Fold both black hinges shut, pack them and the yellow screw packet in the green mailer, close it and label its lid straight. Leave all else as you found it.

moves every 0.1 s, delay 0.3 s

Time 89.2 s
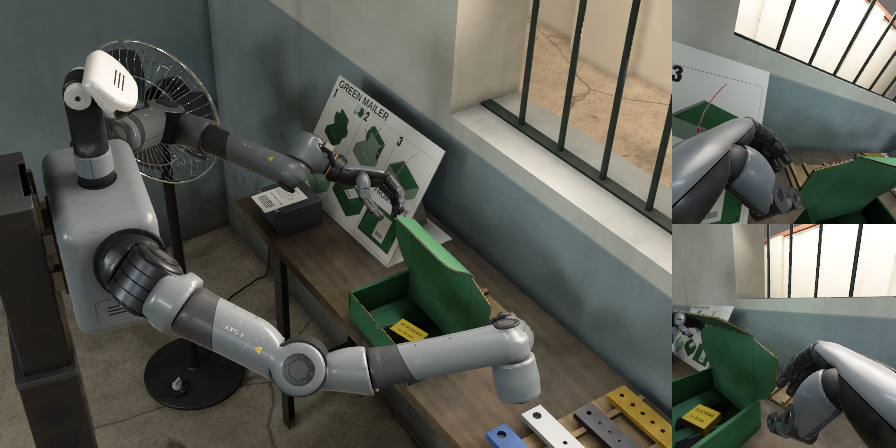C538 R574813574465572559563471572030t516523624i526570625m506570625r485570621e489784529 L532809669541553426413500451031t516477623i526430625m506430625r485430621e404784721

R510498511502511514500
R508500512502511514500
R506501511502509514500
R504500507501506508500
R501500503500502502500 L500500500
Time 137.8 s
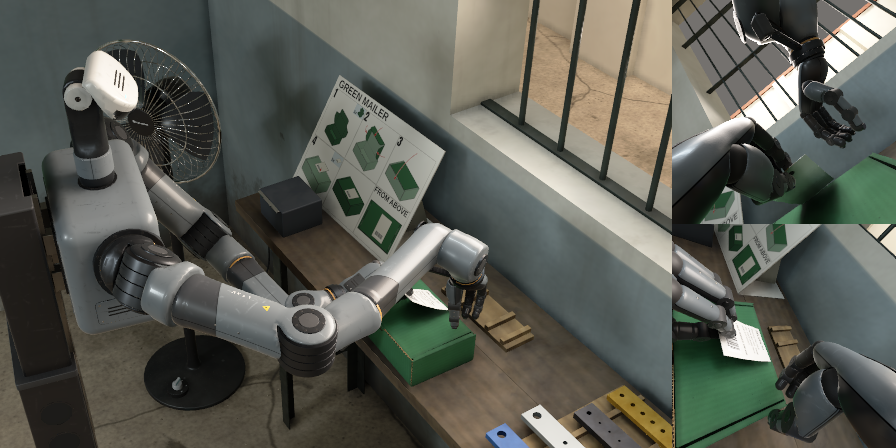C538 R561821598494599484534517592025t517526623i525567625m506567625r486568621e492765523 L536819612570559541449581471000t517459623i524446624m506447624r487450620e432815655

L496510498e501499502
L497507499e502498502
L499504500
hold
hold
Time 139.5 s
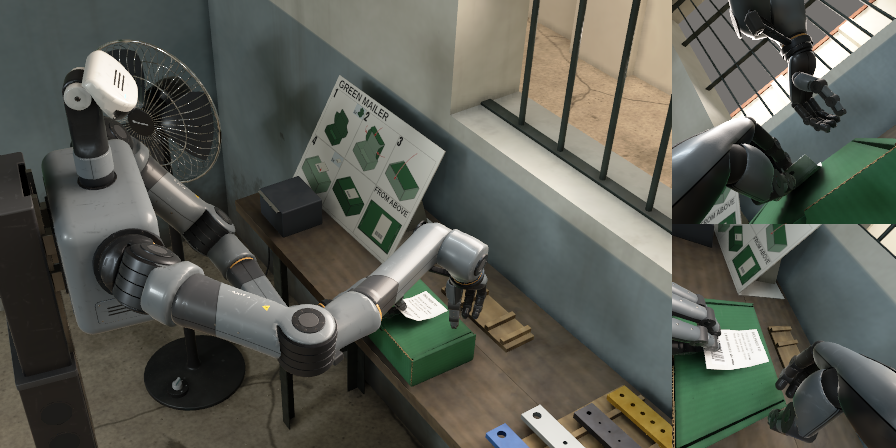C538 R561820598494599484534517592025t517526623i525567625m506567625r486568621e492765523 L533827610570559540449581471000t517459623i524446624m506447624r487450620e434814657

L495502499500504500500
Lt501493498m500505497
hold
hold
R486503515e500499500
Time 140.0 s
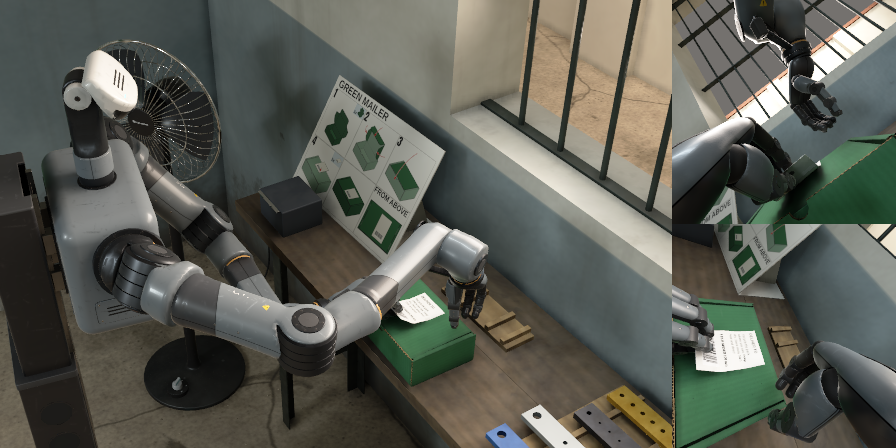C538 R561820598494599484534517592025t517526623i525567625m506567625r486568621e492765523 L531828610572559536447581474000t517459623i524446624m506447624r487450620e433815661

R472507530e500499500
R467511532500499500500 L499501501
R471513526 L499502501
R477515516 L499502500
R484516507 L499503499
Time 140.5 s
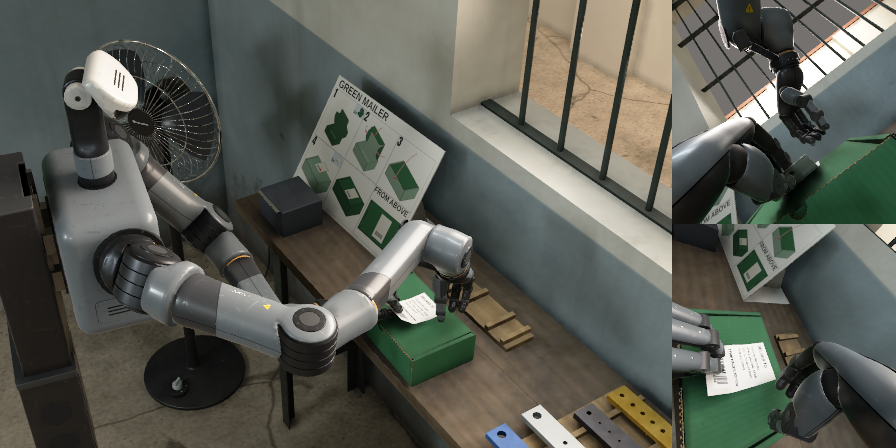C538 R554823606494599484534517592025t517526623i525567625m506567625r486568621e492765523 L531828610572559536447581474000t517460623i524446624m506448624r487450620e433815661

R491513502
R496510501
R499509500
R499510499
R499510498i500503501
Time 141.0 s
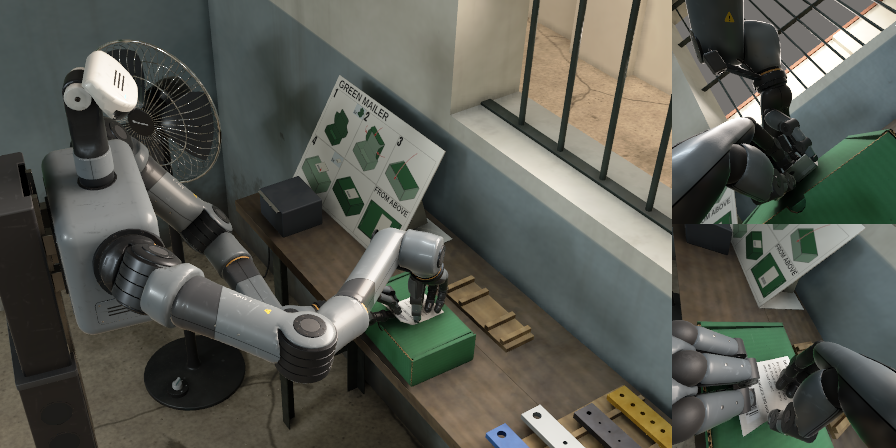C538 R544830612494599484534517593025t517526623i525567624m506567625r486568621e491769523 L531829610572559536447581474000t517460623i524446624m506448624r487450620e432815661

hold
Ri500505502m500502501
Rm500503501
Ri501506502 Lt501494498i500503499m500504498
Ri501507502m500504501 L501499500t500498499i500501499m500501499
Ri501508502 L502497501t500501500i500499500m500499500r500499500
L502497501t500501500i500498500m500498500r500498500
Ri501509502 L502497501t500502500i500497500m500498500r500497500
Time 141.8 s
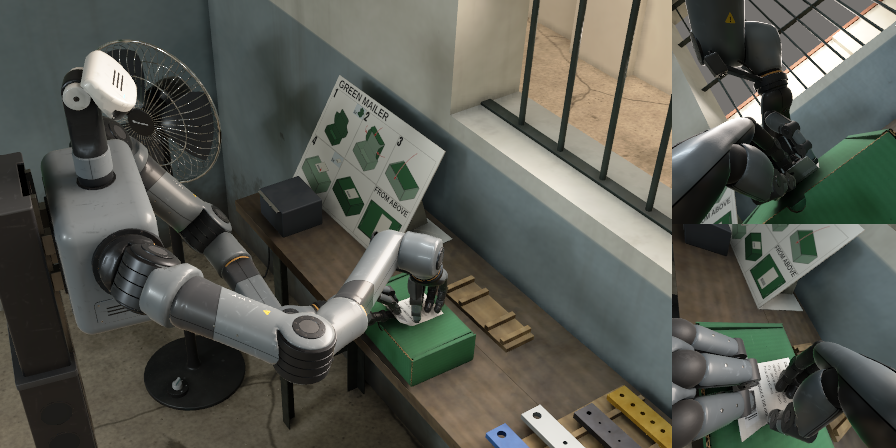C538 R544831613495599486534515593023t517526623i525564624m506566624r486568621e491769523 L531829610572559536447581474000t517460623i524447624m506448624r487450620e432815661

L503497501t500502500i500497500m500497500r500497500
Ri501510502 L503497501t500505499i501494500m500494500r499493500
Rm500503501 Lt500509500i501492501m500491501r499492500
Ri501510503m500503502 Lt500509499r499491500
Ri501511503 L499500499t500507500r499493501
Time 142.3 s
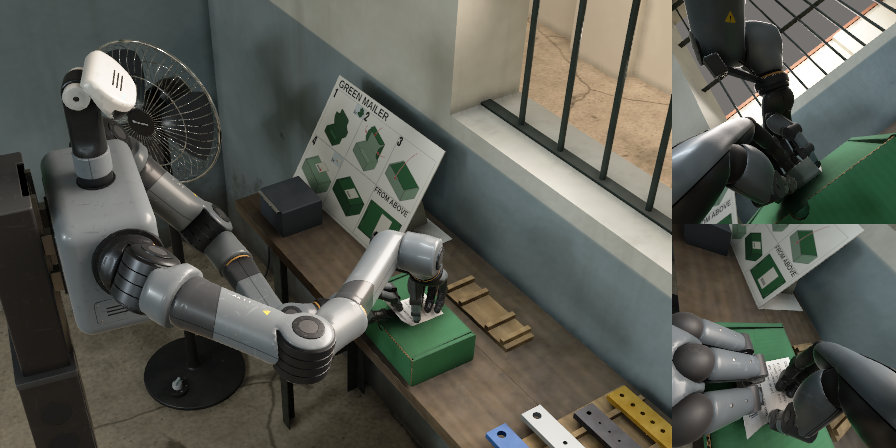C538 R544831613495599486534515593024t517526623i525565624m506567624r486568621e491769523 L532827610572559536447581474003t517464624i524444624m506445624r487447620e433815661

L497500498t500504499m500498500
Ri501512502 L494499496i500499500
L492499495t499499499
Ri501512501m500503501 L491498493
Ri501513501 L490498493t499497500
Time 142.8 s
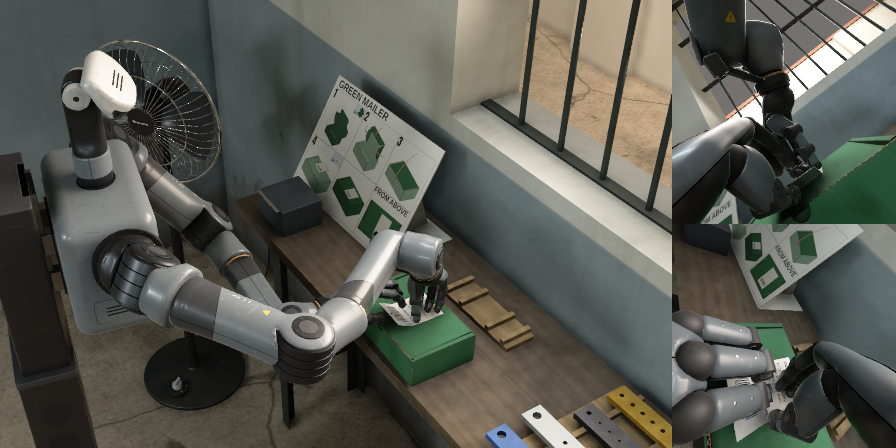C538 R544830613495599486534515593024t517526623i525565625m506567625r486568621e491769523 L531827610572559536447581474022t517475624i525436625m506436625r486436621e433815661

L488498491t499496500
L487498491
Ri501512502m500504501 L491498492t499496499
Rm500505502 L495498495t499496499
Lt500496499
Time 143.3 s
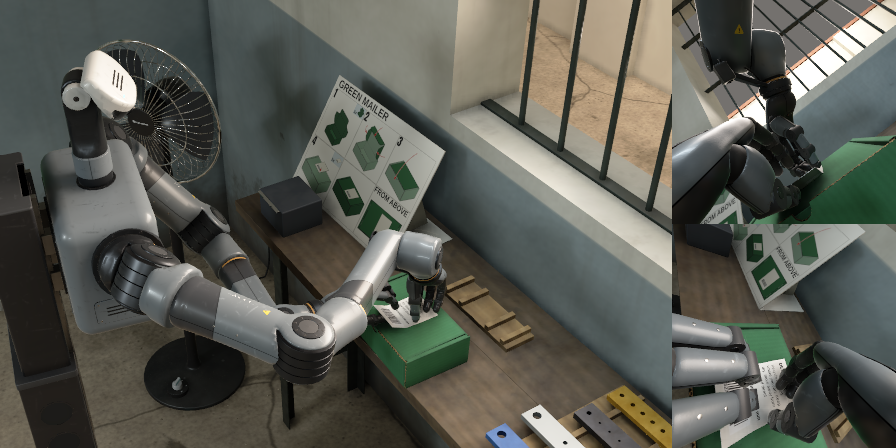C538 R544830613495599486533515593024t517526623i525567624m506566624r486568621e491769523 L527827608572559536447581474022t517474624i525436625m506436625r486436621e431816661

Rm500505502 Lt500496499
Ri501513503 L499499498
R501512497m500505502 L502501499t501496499
Rm500505502 L505503500
R502514498 L505504501
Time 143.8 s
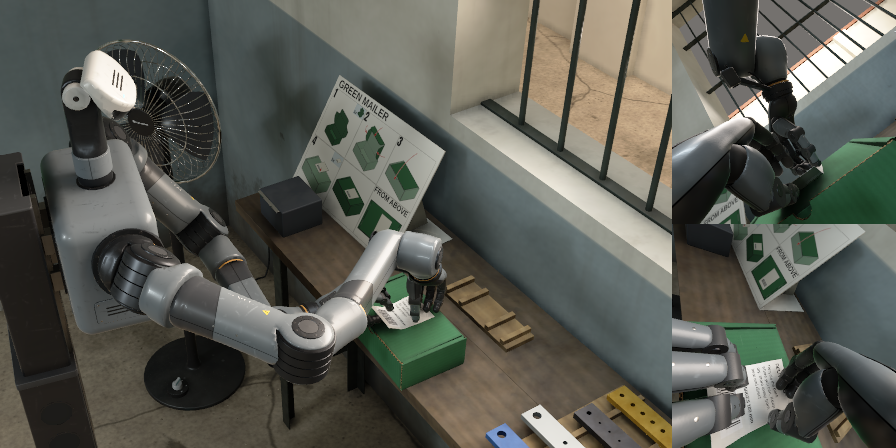C538 R544830613495599486533515593025t517526623i525567624m506567624r486568621e491769523 L525826607572559536447581474020t516472624i525436625m506436625r486436621e430817660

R502516498m500504501 L504505501t502499500
L504505501t502500500
Ri501512502 L503505500t502501501
L501504499t502502501
Rm500503500 L499503498t502503501e501499501
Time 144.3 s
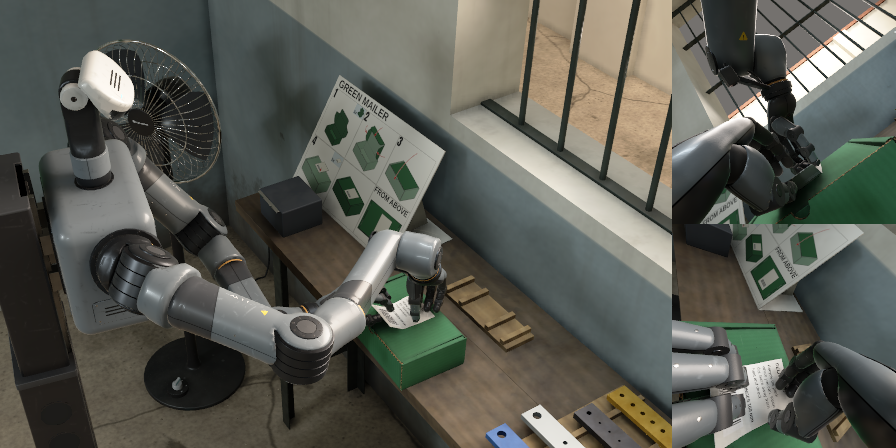C538 R544830613495599486534515593025t517526623i525568625m506568625r486568621e491770523 L525827607573559536447581474016t516468623i525436625m506436625r486436621e430817660

L498502497
L498501497
Rm500502501 L498502498t499500500
Ri501513501m500501501 L499501498t499500500
Ri501514501m500500501 L500501499
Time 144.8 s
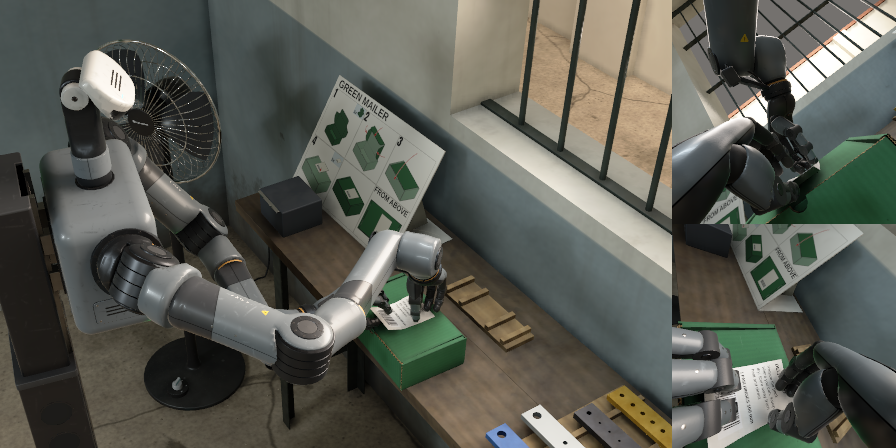C538 R544830613495599486534514593025t517526623i525566625m506569625r486568621e491770523 L524828606573559536447581474019t518471624i525436625m506436625r486436621e430817660

hold
Rm500500501 L503502501
hold
Rm500499501
hold
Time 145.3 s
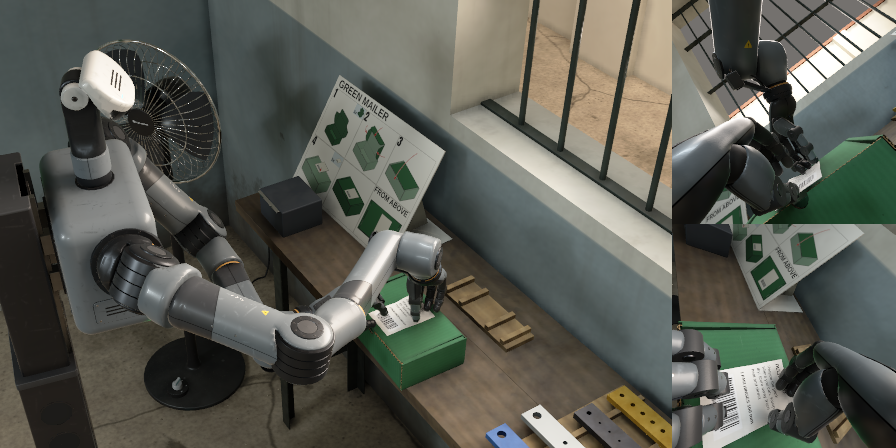C538 R544830613496599486533514593026t517526623i525567624m506569624r486568621e491770523 L522827605573559536447581474019t517471624i525436625m506436625r486436621e430817660

Ri501515502 L503502501
L505503501
hold
L504503500
Rm500500502
Ri501515503
R501514497
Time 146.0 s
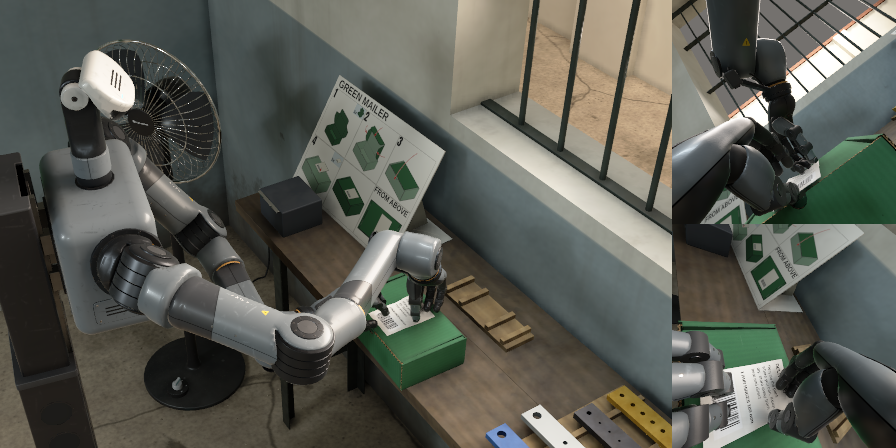C538 R544830613495599486533514593025t517526623i525567624m506568624r486568621e491770523 L523828605573559536447581474019t517471624i525436625m506436625r486436621e430817660

R500508498496501502500 L500497500
R499499499495502503500m500501501 L497492500
R487496497m500501500 L490490507
R472497492498500501500i501510500m500500499 L481490516t500501500i500499500m500499500r500499500
R471503490i500501499 L473490524t500506500i501494500m500493500r499493500
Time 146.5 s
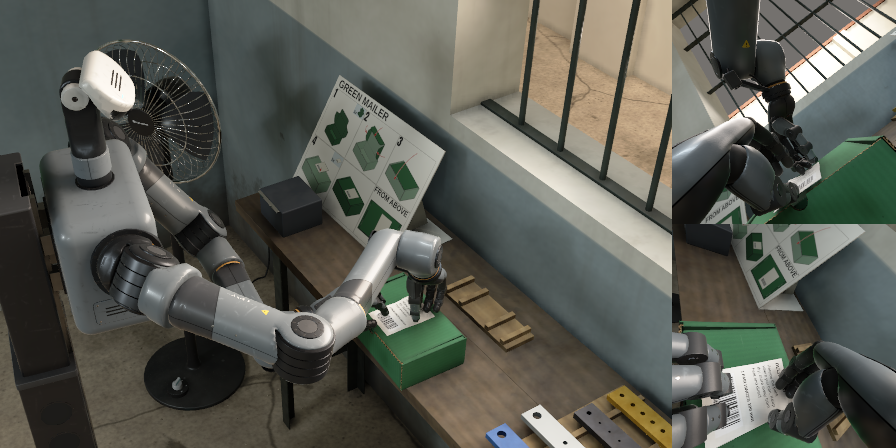C538 R544830612494599484534517592026t517526623i526569626m506568626r486568621e491769523 L522827605573559536447581474019t517471624i525436625m506436625r486436621e430817660

R483510493i500494499m500500499 L468490528t500512500i501488500m500488500r499490500e483503534
R494511497i499490499 L468491530t500516500i502484500m500485500r499484500
R498510497i499488498 L469492531t500518500i502482500m500484500r499487500
R497505495i499488498 L468491530t500519500i502482500m500482500r499485501
R493498493i499489499 L466490529t500519500i502484500m500481500r498482500e476497532
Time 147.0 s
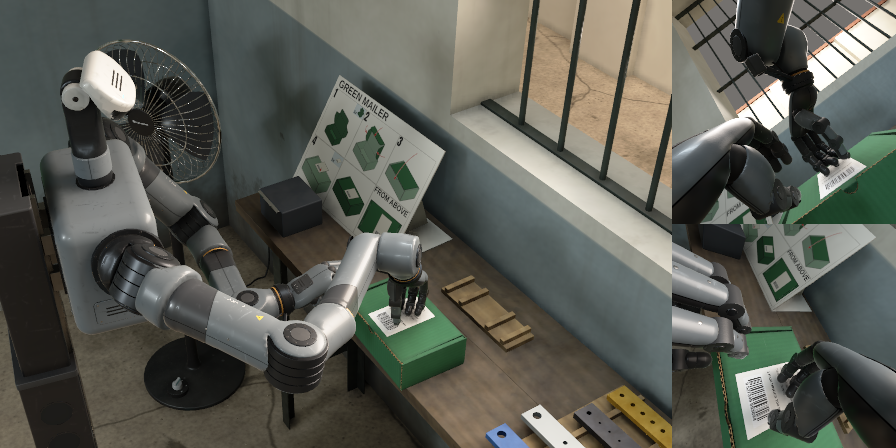C538 R534830610494598483535518592031t517526623i526578626m506568625r486568621e488768517 L509821616573559535447581474035t517478624i526428625m506427625r485428621e424819672

R487494490 L466490527501500500500t500516500i502483500m500481500r498479500e477494532
R480495488499500500500i500499500 L465490527t500515498i501486499m500485500r499486499e475493530
R482503490i500502500 L475494520r499491499e481494520
R489511495i500503500 L490498508r500495499
R497512497
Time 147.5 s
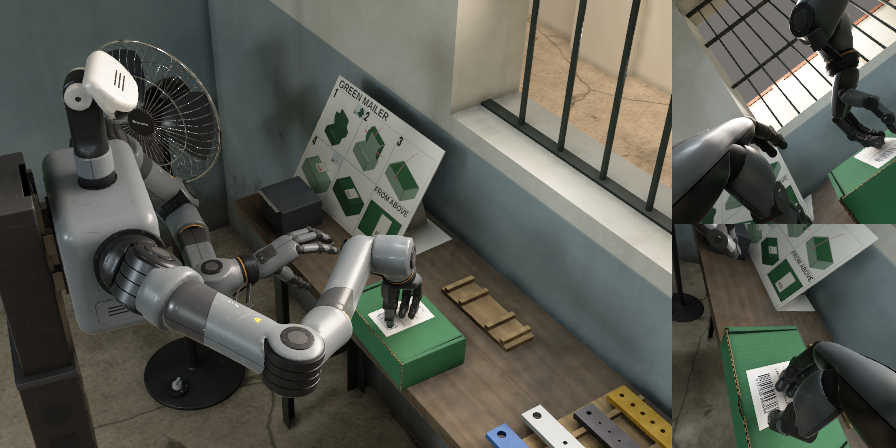C538 R530829606493598482534520592024t517526623i525565624m506568625r486568621e486766514 L491816632573559535447581475091t517506624i528400625m506400625r483400622e410818690

hold
R500498499i500502501 Lr500499500
R501488499t500499500i500504501m500503501r500502500e501492500
R503475495t500493500i501509500m500508500r499507500e500484498
R504466488t500488500i501513500m500512500r499511500
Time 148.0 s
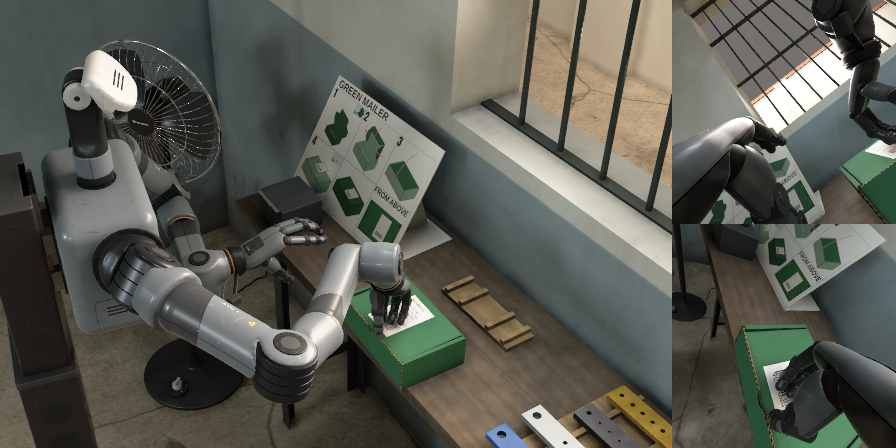C538 R525831604493598482534519592024t517526623i525566624m506567624r486568621e484766510 L486815636573559536447581475096t517513622i529396624m506394625r482394621e405817696

R506464480t500483500i502516500m500516500r499516500
R508466473t500482500i502517500m500517500r498518500
R509470468t500481500i502517500m500518500r498517500
R508472465t500485500i502516500m500518499r498517500 L500500500
R507475461t500483498i501515498m500517499r499514500
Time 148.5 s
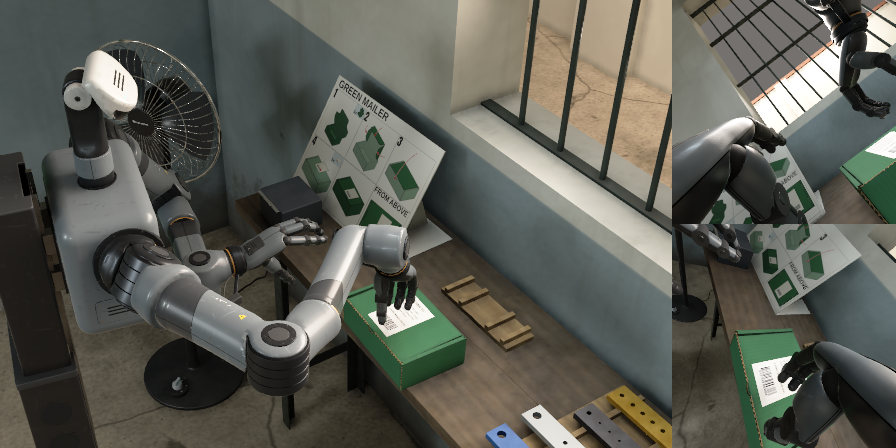C538 R527816598493598481534520592053t517513624i527582625m506582625r484581621e482758506 L486815636573559536447581475096t517513622i529396624m506394625r482393621e406817696

R506478459m500511500
R506483457i501505499r499507500
R506487455
R504492468
R502497487
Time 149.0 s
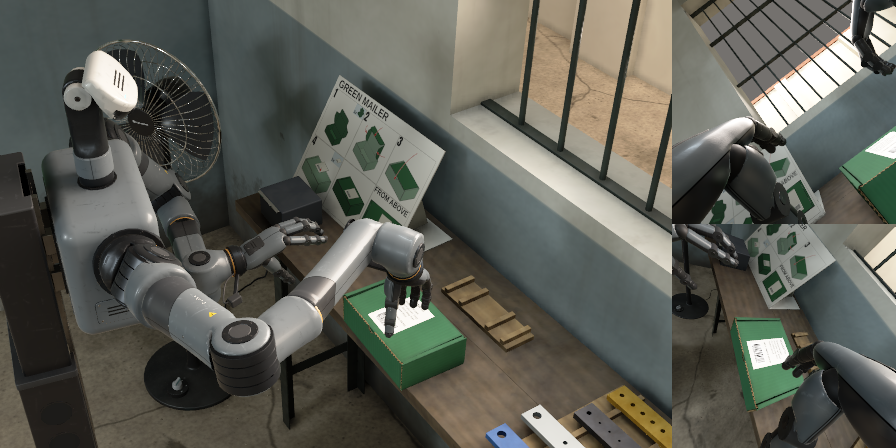C538 R531802577493598482534520592096t517488622i529605623m506606625r482604621e471747497 L486814636573559536447581475096t517513622i529396624m506394625r482393621e406817696

hold
R500500502
hold
hold
hold
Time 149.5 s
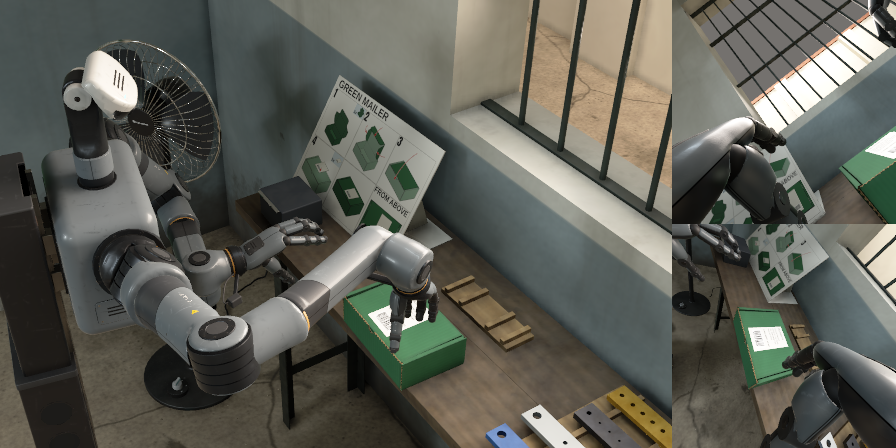C538 R533799566493598481534520592096t517487622i529606624m506607625r482607621e464742493 L486815636573559536447581475096t517513622i529396624m506394625r482393621e406817696

L498499500
L497499500
R499500500 L498499500
hold
hold
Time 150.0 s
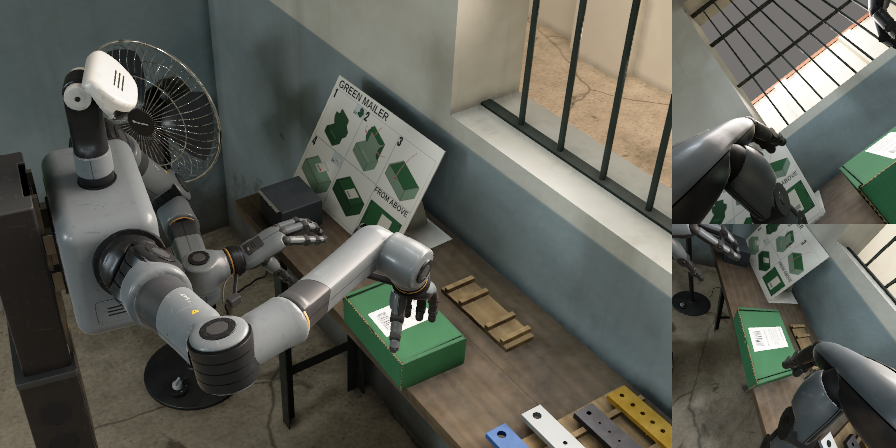C538 R533799566493598481534520592096t517487622i529606624m506607625r482607621e464742493 L486814636573559536447581475096t517513622i529396624m506394625r482393621e405817696

hold
hold
hold
R500500500
hold
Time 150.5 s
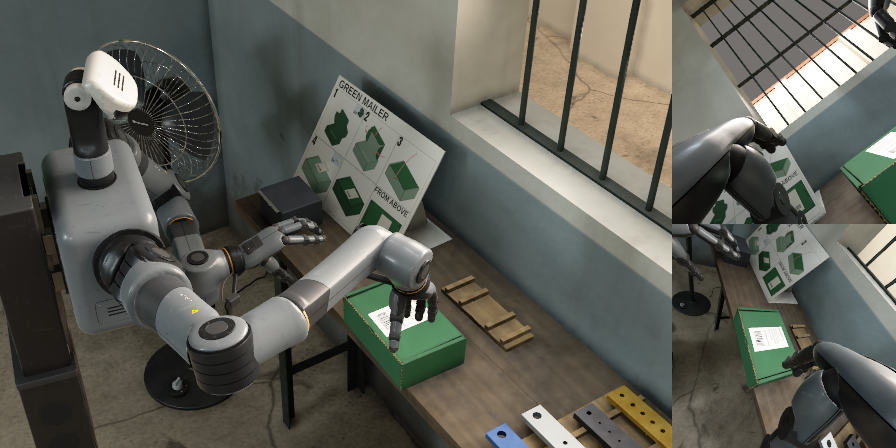C538 R533799566493598481534520592096t517487622i529606624m506607625r482607621e464742493 L486814636573559536447581475096t517513622i529396624m506394625r482393621e405817696

hold
hold
hold
hold
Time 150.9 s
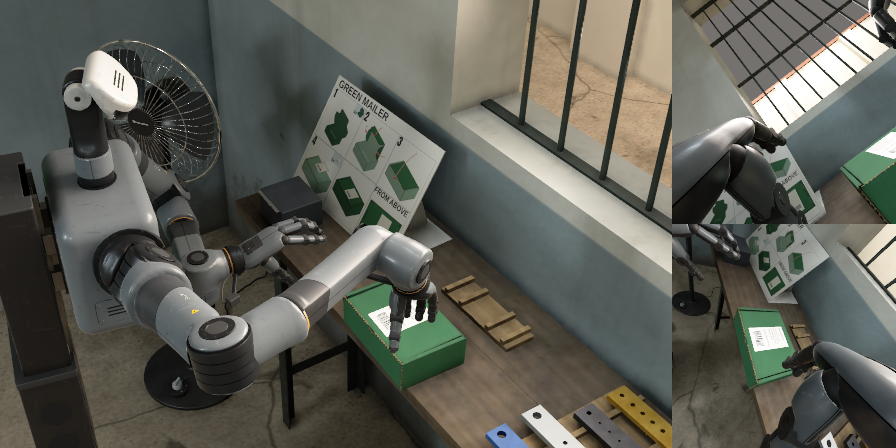C538 R533799566493598481534520592096t517487622i529606624m506607625r482607621e464742493 L486814636573559536447581475096t517513622i529396624m506394625r482393621e405817696

hold
hold
hold
hold
hold
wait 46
done
